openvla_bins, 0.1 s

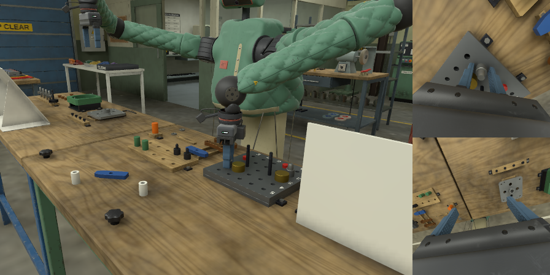R -475 -387 1245, -1 95 31, -64 -24 73, 110. L 66 71 891, -1 95 31, 29 -29 91, 33. Base. Camera 382, 1 -95 -31

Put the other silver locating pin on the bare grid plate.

128 128 128 128 128 128 255 128 128 128 128 128 128 88 128 128 128
